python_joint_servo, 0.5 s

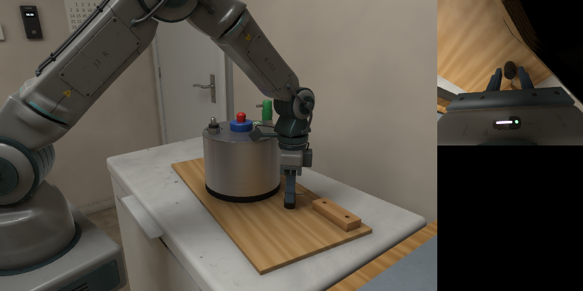R joints 33 42 13 95 -12 45 -135, 565 -215 48, 0 0 -100, 86 52 0, 36. Torso joints 533. Camera -22 -591 416, 65 69 -33, 72 -70 -4
arm.servo_j([0.568, 0.728, 0.234, 1.652, -0.216, 0.790, -2.354])
arm.gripper.move(0.036)
torso.move(0.533)

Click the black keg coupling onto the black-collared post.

arm.gripper.move(0.000)
